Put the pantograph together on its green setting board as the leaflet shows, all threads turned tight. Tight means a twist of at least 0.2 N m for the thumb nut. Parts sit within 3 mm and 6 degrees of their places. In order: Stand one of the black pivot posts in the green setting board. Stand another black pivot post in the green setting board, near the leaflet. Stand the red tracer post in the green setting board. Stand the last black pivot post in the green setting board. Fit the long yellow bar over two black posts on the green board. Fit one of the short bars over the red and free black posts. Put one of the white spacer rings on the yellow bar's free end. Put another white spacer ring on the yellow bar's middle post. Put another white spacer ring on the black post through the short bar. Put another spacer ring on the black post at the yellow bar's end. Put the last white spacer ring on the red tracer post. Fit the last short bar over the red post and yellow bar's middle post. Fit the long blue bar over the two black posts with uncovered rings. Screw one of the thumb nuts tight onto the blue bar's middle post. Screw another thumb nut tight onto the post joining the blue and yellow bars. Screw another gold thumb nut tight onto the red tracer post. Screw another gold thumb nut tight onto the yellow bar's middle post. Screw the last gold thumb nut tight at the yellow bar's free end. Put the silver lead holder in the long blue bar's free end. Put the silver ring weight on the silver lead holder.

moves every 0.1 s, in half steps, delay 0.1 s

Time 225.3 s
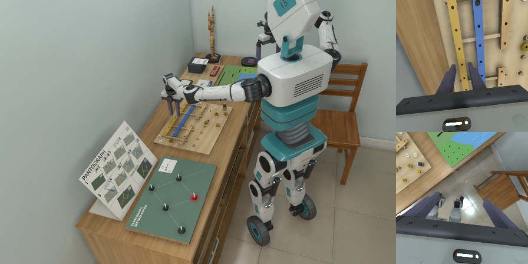C541 R585757695500600500589500546128e659701699 L437826662500600500593500462036e473743598

L500520500
L500510500
L500504500
hold
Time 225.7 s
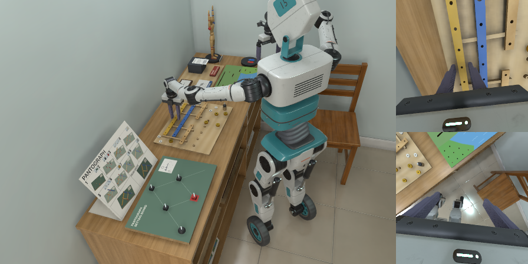C541 R585757695500600500589500546128e659701699 L437830662500600500593500462036e475745599

hold
L500500500502500499480
hold
hold
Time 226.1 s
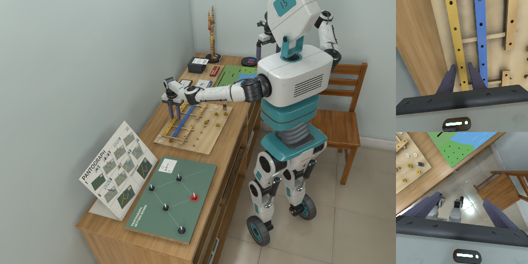C541 R585757695500600500589500546128e659701699 L437831661500600500593500462036e474745599

hold
hold
hold
hold
L500500500500500500493
hold
L500500500500500500504
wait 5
L500494500
L500486500
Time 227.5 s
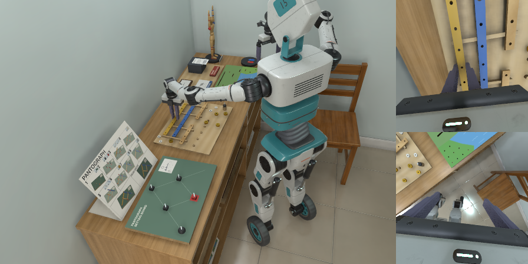C541 R585757695500600500589500546128e659701699 L437831661500600501593500462021e474745599

L498474496500496500500
L500462489500492500500
L501450471499480498500
L499442446499464498500
